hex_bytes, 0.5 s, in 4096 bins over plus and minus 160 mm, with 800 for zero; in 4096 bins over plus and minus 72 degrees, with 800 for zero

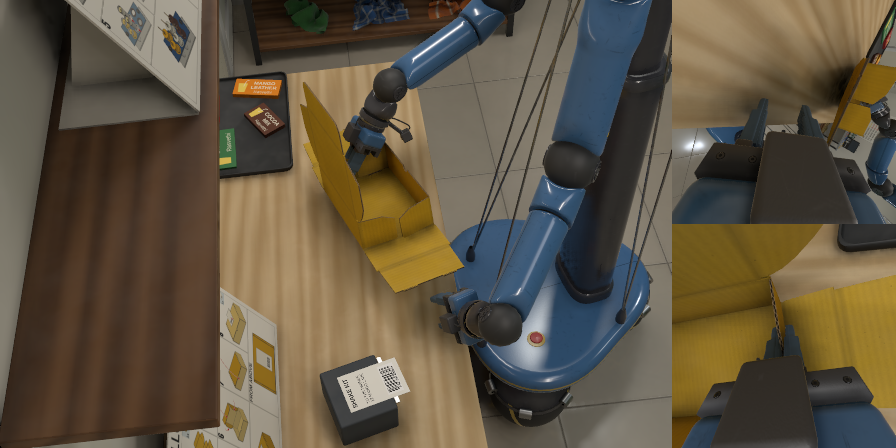R -101 1555 1382, -48 78 -41, -36 25 90, 6. L 87 1539 995, -39 70 60, -26 -71 66, 44. Base. Camera 1580, -6 78 62, 100 8 0

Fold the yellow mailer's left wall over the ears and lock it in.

7FD7E08037577FA787FC57E79518EC80080080086D800800800
